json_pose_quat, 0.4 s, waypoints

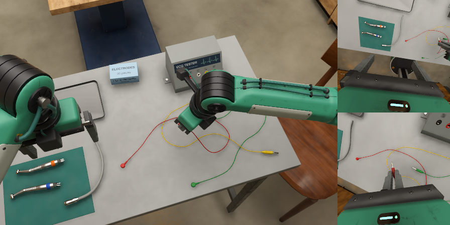R 627 38 90, 15 26 -95, 53 -84 -14, 8. L 569 316 290, 0 0 -100, 0 -100 0, 110. Camera 288 185 867, 44 -13 -89, -29 -96 0
{"right": {"position": [0.627, 0.038, 0.090], "rotation": [0.104, -0.952, -0.266, -0.109], "gripper": 0.008}, "left": {"position": [0.569, 0.316, 0.290], "rotation": [0.001, 1.000, 0.000, -0.001], "gripper": 0.110}}

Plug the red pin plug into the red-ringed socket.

{"right": {"position": [0.694, -0.020, 0.106], "rotation": [0.120, -0.990, -0.061, -0.041], "gripper": 0.000}, "left": {"rotation": [0.000, 1.000, 0.000, -0.001]}}
